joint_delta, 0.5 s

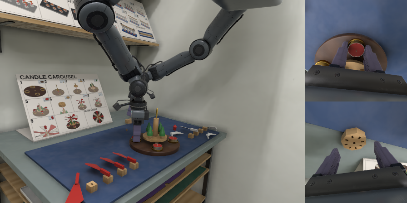R joints 31 5 -18 38 -37 -48 15, 568 -143 915, 15 23 -96, -53 84 12, 82. L joints 49 15 -106 75 -52 -31 11, 330 61 893, 0 0 -100, 72 -69 0, 39. Torso joints 718. Base. Camera -207 644 1203, 61 -77 -19, -77 -63 7

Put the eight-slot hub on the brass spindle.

R469499498568535454564500 L518523514556459494523483
